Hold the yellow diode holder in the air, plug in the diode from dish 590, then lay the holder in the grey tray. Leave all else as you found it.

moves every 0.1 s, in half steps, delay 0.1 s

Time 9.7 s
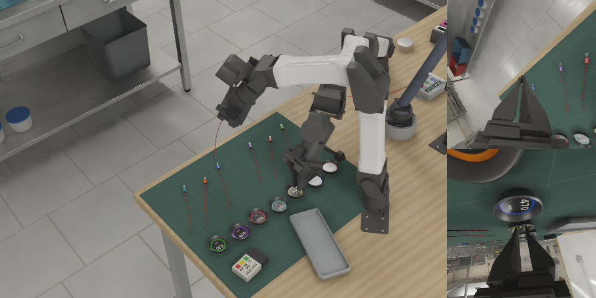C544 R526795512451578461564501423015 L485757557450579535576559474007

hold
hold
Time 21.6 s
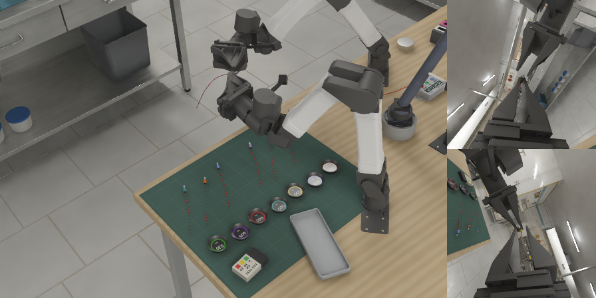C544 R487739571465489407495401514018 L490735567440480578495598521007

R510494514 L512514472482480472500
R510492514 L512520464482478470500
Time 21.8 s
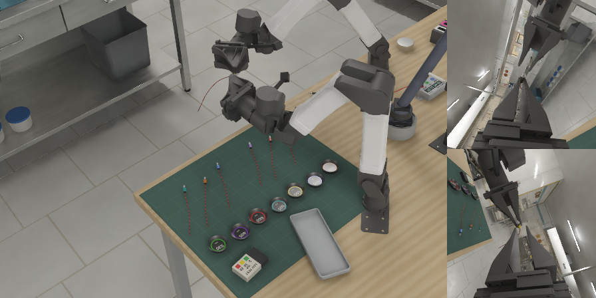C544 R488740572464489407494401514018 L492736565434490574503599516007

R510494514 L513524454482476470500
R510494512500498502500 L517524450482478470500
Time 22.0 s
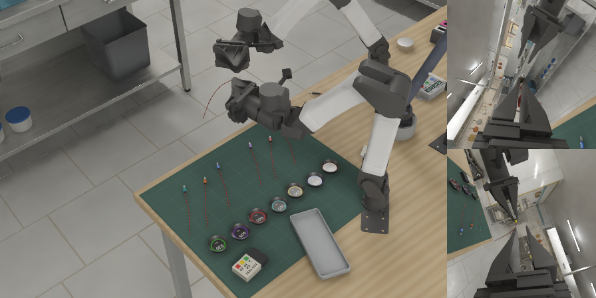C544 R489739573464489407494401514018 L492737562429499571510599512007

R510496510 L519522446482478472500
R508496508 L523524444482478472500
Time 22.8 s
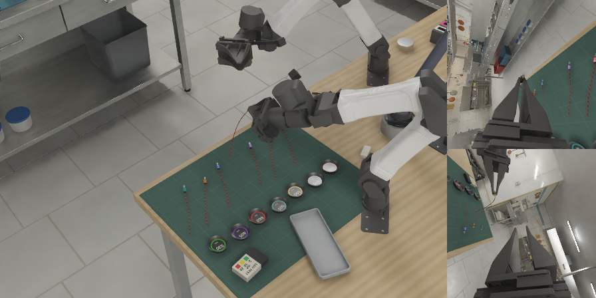C544 R491740576465489407494401514018 L501746540421543544547588498007

R508496510 L537518422482480472500
R508496512 L539518420482480472500
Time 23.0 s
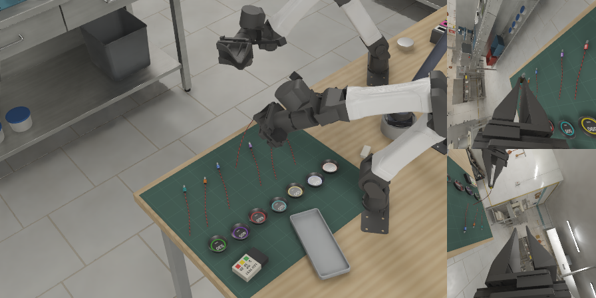C544 R491740577465489407494401514018 L504748533423553536556583497007

R508496512 L539520418482478472500
R508496512 L539522416482478472500
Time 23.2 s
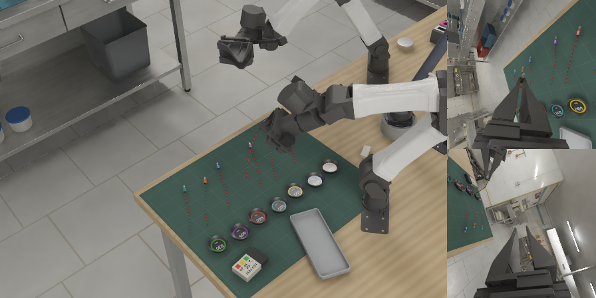C544 R492740578465489407494401514018 L509751524428565525566575496007

R508496510 L539522414482478472500
R508496512 L539520412482478472500
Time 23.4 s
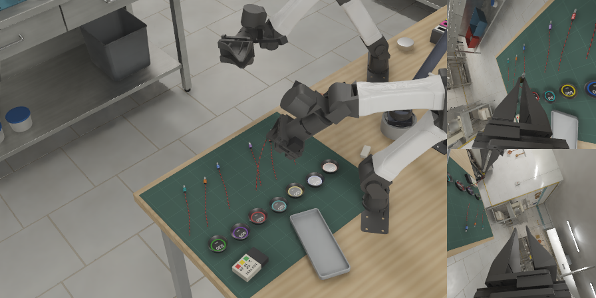C544 R492740579465489407494401514018 L512754516433573517573568497007

R508496512 L541516417482478472500
R508496514 L541514417482478470500
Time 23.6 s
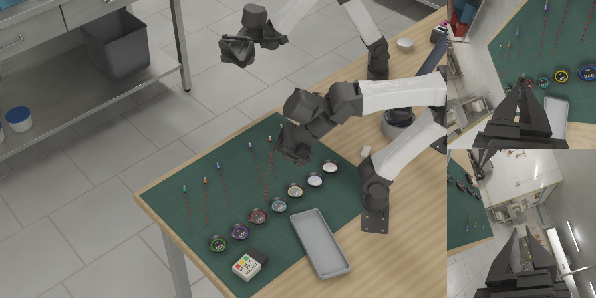C544 R493740580465489407494401514018 L516756508439579508579561499007

R508496514 L541514417484478470500
R510496514 L541514417484478470500
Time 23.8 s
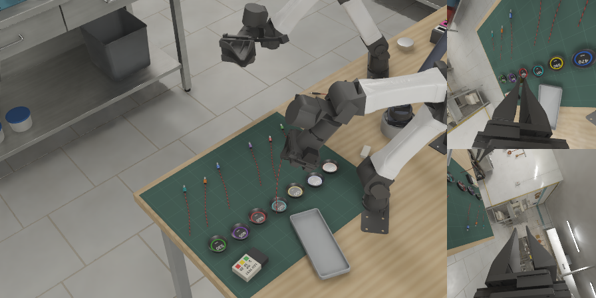C544 R493740581465489407494401514018 L519757502445584501584555500007

R510496514 L541512419482478470500
R510496514 L537510424482480470500
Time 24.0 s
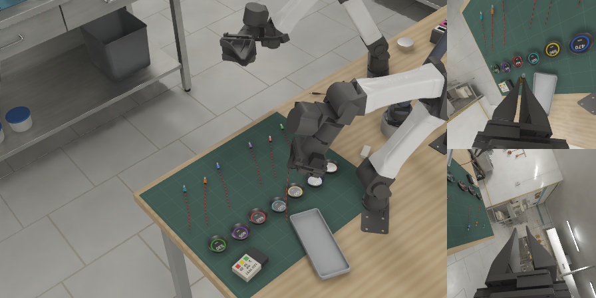C544 R494741582465489407494401514018 L524759492456589491589544505007

R512496514 L535510426482480470500
R512498516 L535512432484478470500
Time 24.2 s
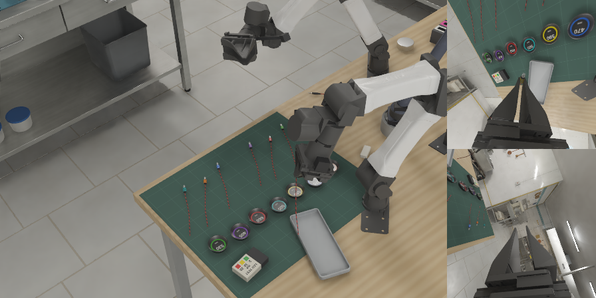C544 R495741583465489407494401514018 L526759487463592485592538507007

R512498516 L533512438484478470500
R512498518 L529512446482478470500
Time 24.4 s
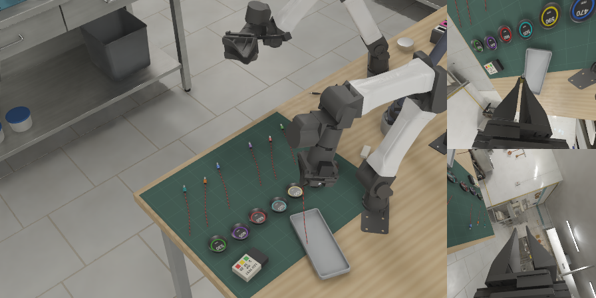C544 R496741584465489407494401514018 L529761480474594477595530512007

R512496518 L525510454482480470500
R512496516 L520516466484480470500
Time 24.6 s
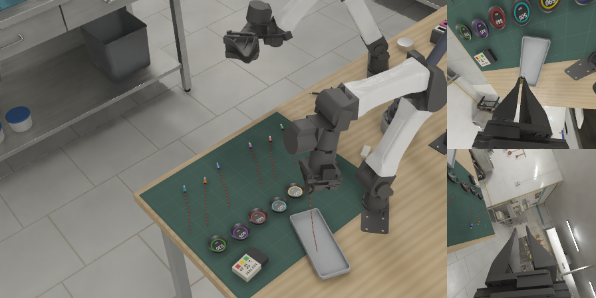C544 R497741586465489407494401514018 L533762474488594469596519519007

R510496514 L516524480486482474500
R508496512 L508540500490488480500
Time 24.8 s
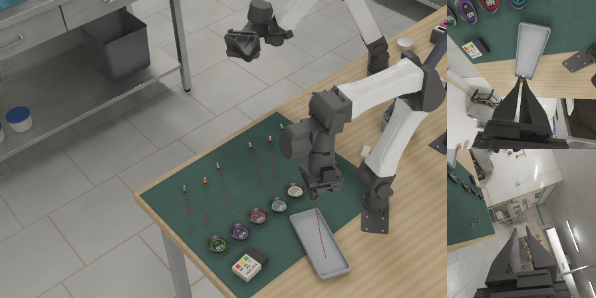C544 R497741587465489407494401514018 L535764471499593464596510524007

L500558520494492488500
L494576534
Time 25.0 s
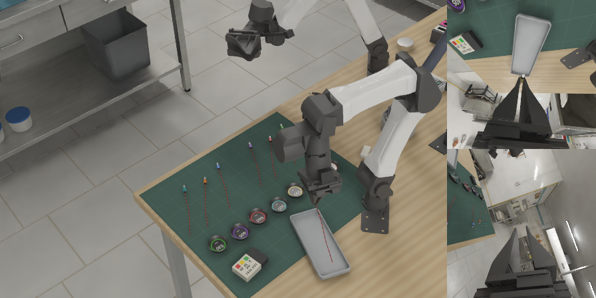C544 R498741588465489407494401514018 L535768471505592461596506528007

L489584540
L490584536502500500500
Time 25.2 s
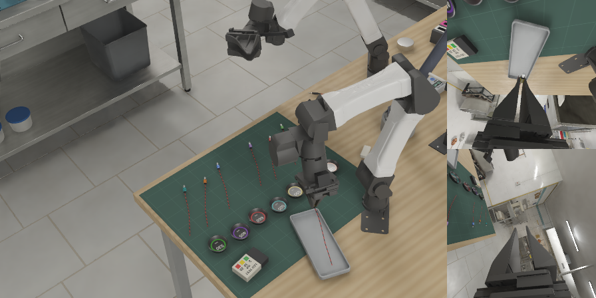C544 R498741588465489407494401514018 L535773474507592461596505529007

L494580532
L496568524
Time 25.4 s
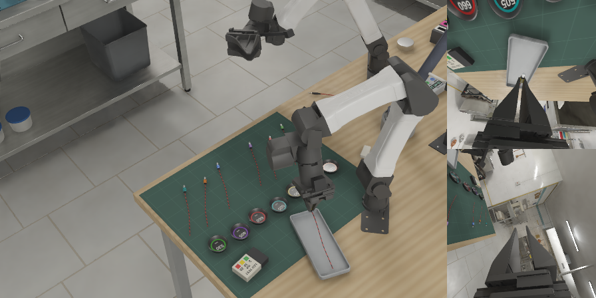C544 R498741588465489407494401514018 L533781477507592461596505529007

L496552518
L496534512
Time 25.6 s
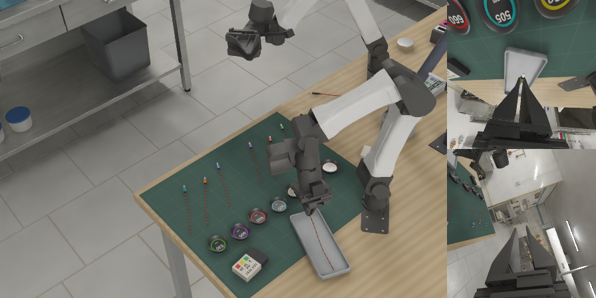C544 R498741588465489407494401514018 L533789480507592462596505529007

hold
hold
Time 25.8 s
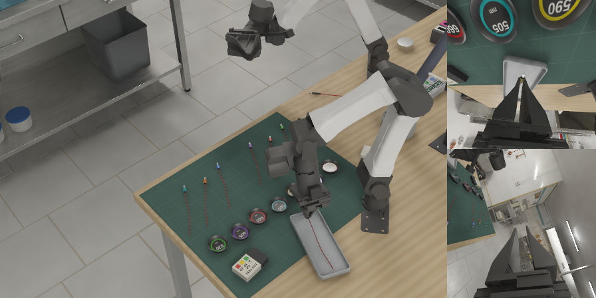C544 R498741588465489407494401514018 L532791481507592462596505529007

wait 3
L502506496500500498500
L504512492
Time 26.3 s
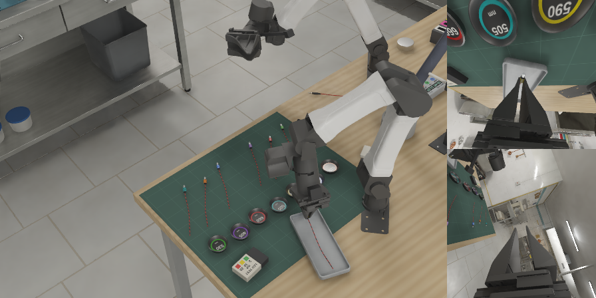C544 R498741588465489407494401514018 L532792481507592462596505529007

L506516490498500498500
L508518488
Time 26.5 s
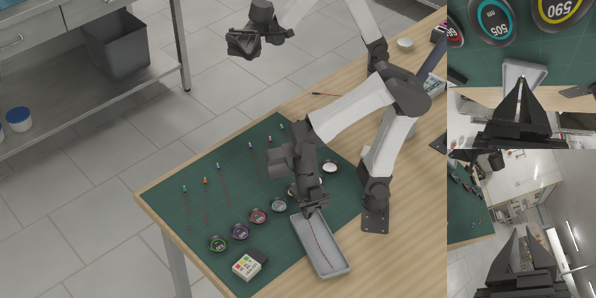C544 R498741588465489407494401514018 L533793480507592462596504528007

L506518490498498498500
L504514492498500496500
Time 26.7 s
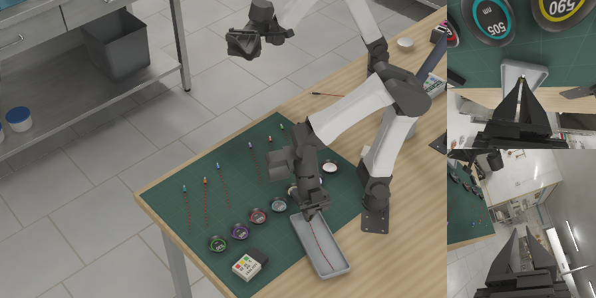C544 R498741588465489407494401514018 L533794479508592461596504529007

L502508496498500498500
hold
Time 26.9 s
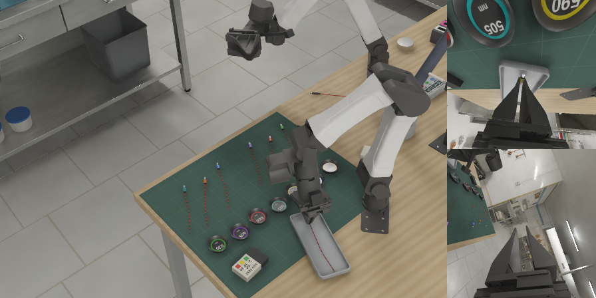C544 R498741588465489407494401514018 L533795479508591461596504529007

hold
hold
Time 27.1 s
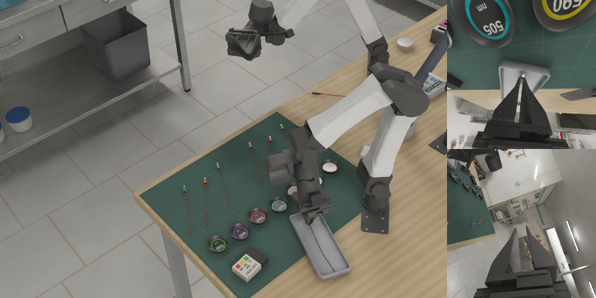C544 R498741588465489407494401514018 L533796479508591461596504529007

L502502498498500500515
hold
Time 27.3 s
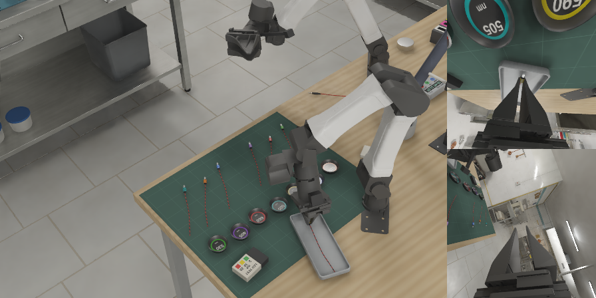C544 R498741588465489407494401514018 L533796479508591460596504528012

L502502496
hold
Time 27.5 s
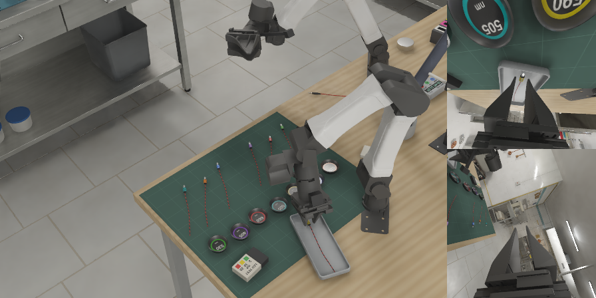C544 R498741588465489407494401514018 L534796479509591460596504529022

L500496500500500500500
L498486502
L494468506
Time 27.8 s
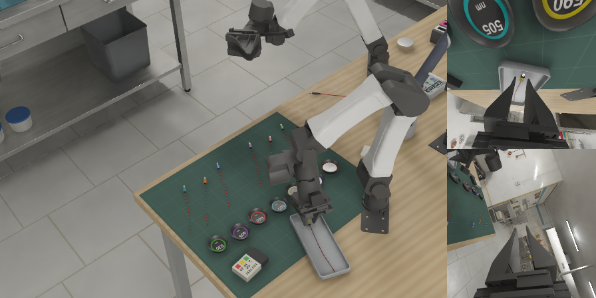C544 R498741588465489407494401514018 L534796479509591460596503529022

L494444508500500502500
L494424512
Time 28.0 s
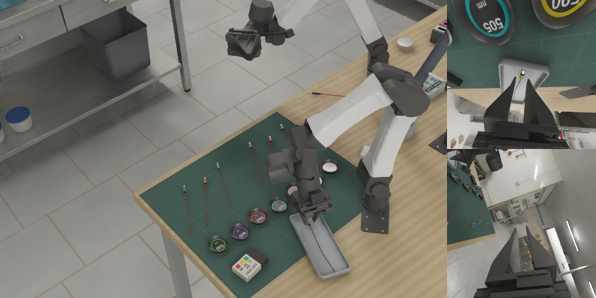C544 R498741588465489407494401514018 L533792479509591460596503529022

L496410512
L498416512
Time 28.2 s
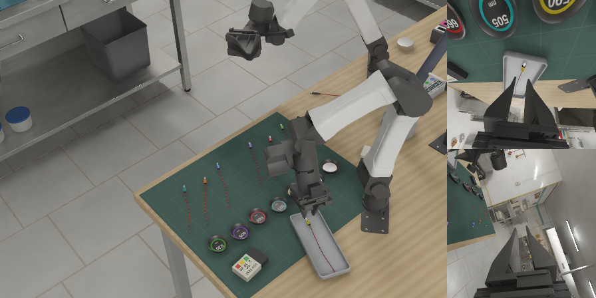C544 R498741588465489407494401514018 L533785481509591460596503529022

L498434510
L500458508
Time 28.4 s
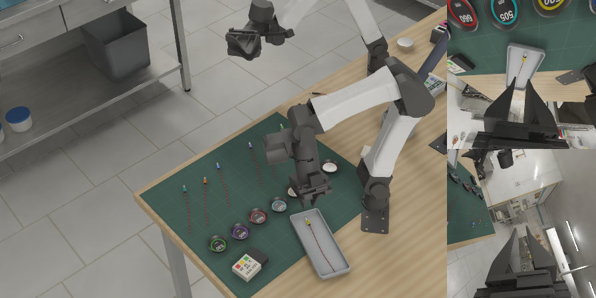C544 R498741588465489407494401514018 L533779481509591460596504529022

hold
hold
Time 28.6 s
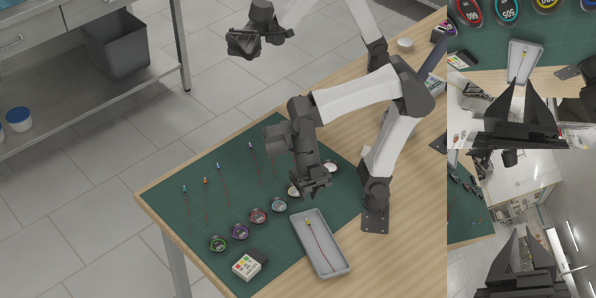C544 R498741588465489407494401514018 L533774482509591460596503529022

hold
hold
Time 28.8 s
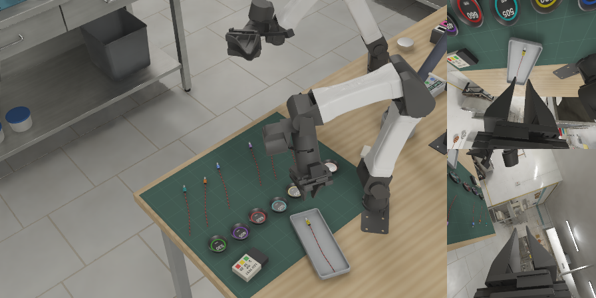C544 R498741588465489407494401514018 L533774482509591460596503529022

hold
hold
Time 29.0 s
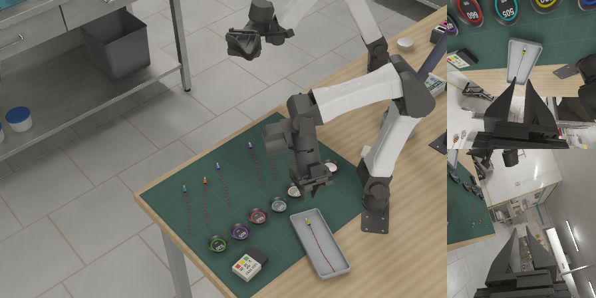C544 R498741588465489407494401514018 L533774482509591460596503529022

hold
hold
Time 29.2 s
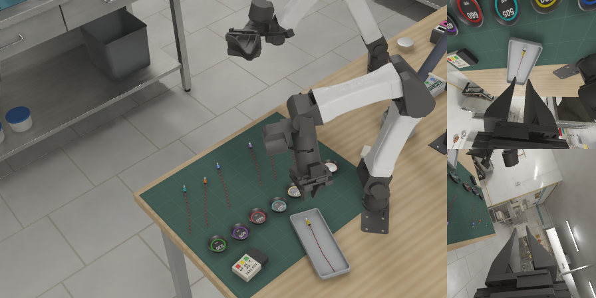C544 R498741588465489407494401514018 L533774482509591460596503529022

hold
hold
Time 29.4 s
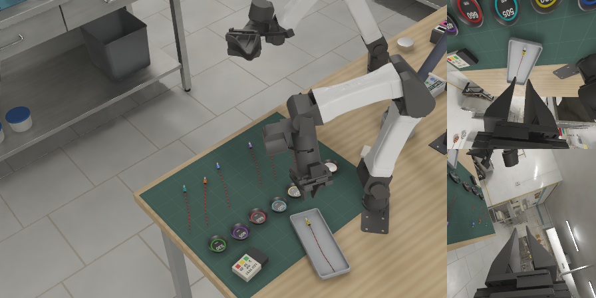C544 R498741588465489407494401514018 L533774482509591460596503529022

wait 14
R504494502
done
